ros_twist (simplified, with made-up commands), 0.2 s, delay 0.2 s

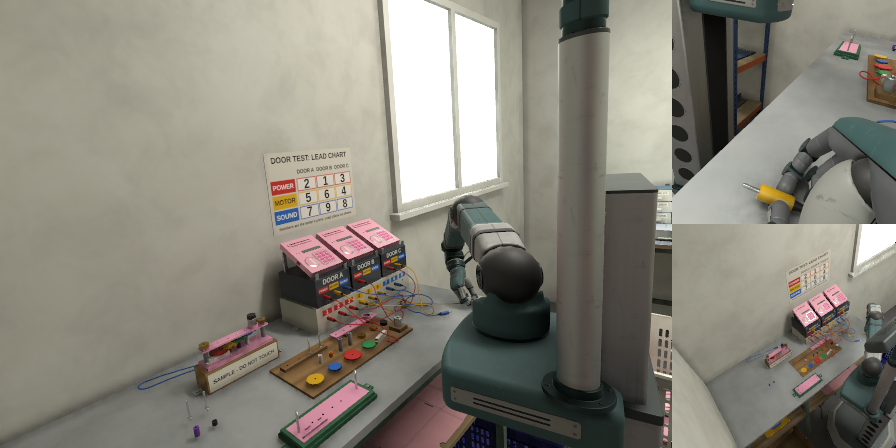R 251 -441 0, -53 7 -84, 14 99 0, 1, tips 18 35 106, 20 56 107, 7 45 64. Camera -76 733 527, 58 -79 -18, -81 -57 -10

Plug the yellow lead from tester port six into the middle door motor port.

twist: {linear: {x: -0.018, y: -0.015, z: 0.072}, angular: {x: -0.30, y: -0.01, z: -0.19}}
gripper: {position: 0.000}
thumb: {thumb_x: 0.000, thumb_y: 0.000, thumb_z: 0.000}
index: {index_x: 0.000, index_y: 0.000, index_z: 0.000}
middle: {middle_x: 0.000, middle_y: 0.000, middle_z: 0.000}
